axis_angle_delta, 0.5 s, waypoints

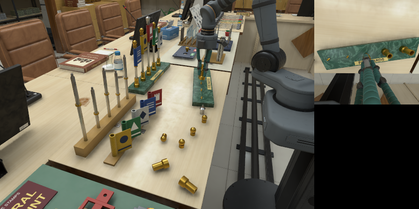R 447 -232 90, 0 1 -100, 74 -68 -1, 20. Base. Camera 293 849 535, 30 -80 -52, -93 -36 0

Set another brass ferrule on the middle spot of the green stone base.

position: 0.0 -0.1 -0.8; rotation: -0.27 -0.11 0.96 2.0; gripper: 1.1
base: 0.0 0.0 0.0
